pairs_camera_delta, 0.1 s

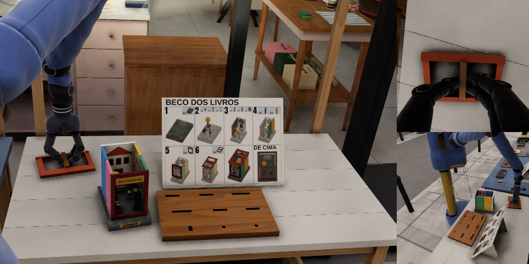R -457 89 1730, -8 87 49, 93 -12 36, 9, tips 0 -16 176, 15 15 178, -15 15 178. Base. Camera 993, 8 -87 -49

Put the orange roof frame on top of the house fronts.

position x=+1 y=-11 z=-6 rotation rx=+0.0 ry=+0.0 rz=+0.0 grip=-9 thumb thumb_x=+0 thumb_y=+15 thumb_z=-7 index index_x=+0 index_y=-14 index_z=-5 middle middle_x=+0 middle_y=-11 middle_z=-4 | base forward=+0 left=+0 turn_left=+0.0
